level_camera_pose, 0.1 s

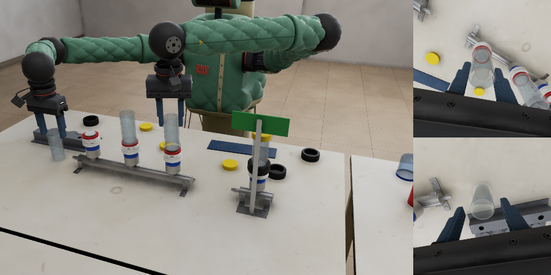R -473 517 987, 0 100 0, -95 0 32, 62. L -90 407 844, 0 100 0, -100 0 -2, 39. Base. Camera 612, 0 48 88, 100 -1 0
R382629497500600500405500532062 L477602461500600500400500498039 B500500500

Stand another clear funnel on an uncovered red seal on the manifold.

R382633497500600500405500532062 L478604461500600500400500498028
